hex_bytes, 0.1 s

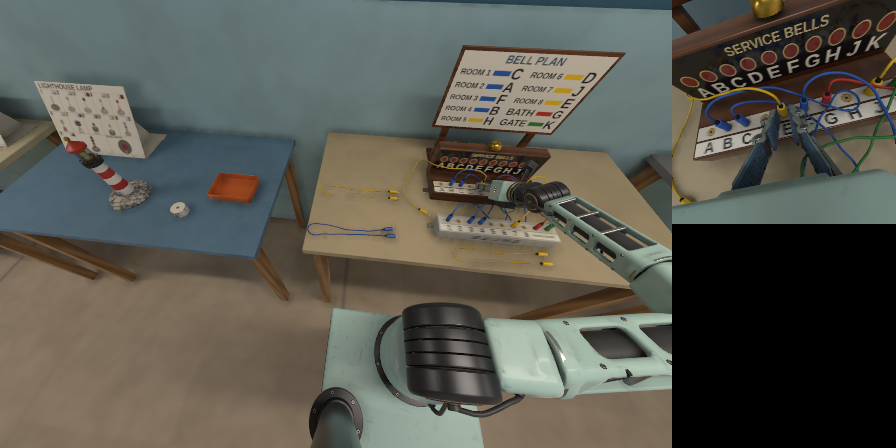R 547 619 567, 9 67 74, 99 0 -12, 18. Base. Camera 687, 0 84 55, 100 0 0

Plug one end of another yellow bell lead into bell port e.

800800800800800800CC5800800800
